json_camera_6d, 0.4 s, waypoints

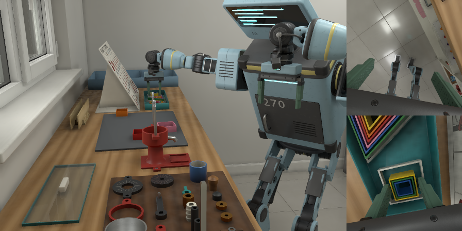R -110 -134 2098, 2 96 27, -100 4 -9, 52. L 331 -42 1130, 2 96 28, -78 -16 61, 110. Base. Camera 1328, -2 -96 -28
{"right": {"position": [-0.110, -0.134, 2.098], "rotation": [0.098, 0.271, -0.957, -0.995, 0.042, -0.090], "gripper": 0.052}, "left": {"position": [0.331, -0.042, 1.130], "rotation": [-0.631, 0.226, -0.742, -0.775, -0.160, 0.611], "gripper": 0.110}, "base": [0.000, 0.000, 0.000]}

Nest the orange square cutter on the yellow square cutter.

{"right": {"position": [-0.110, -0.146, 2.092], "rotation": [0.089, 0.272, -0.958, -0.996, 0.039, -0.082], "gripper": 0.052}, "left": {"position": [0.331, -0.042, 1.130], "rotation": [-0.631, 0.226, -0.742, -0.775, -0.160, 0.611], "gripper": 0.110}, "base": [0.000, 0.000, 0.001]}
